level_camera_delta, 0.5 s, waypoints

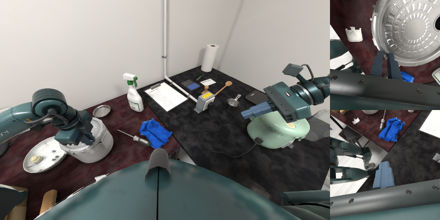R 274 282 239, -70 71 8, 12 1 99, 0. L -302 408 210, -1 100 1, -1 -1 100, 12. Base. Head -2 47. Camera 578, 0 74 68, 100 0 0

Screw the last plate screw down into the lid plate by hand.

R499501501500500500503 L500500500501450500500 B500500499
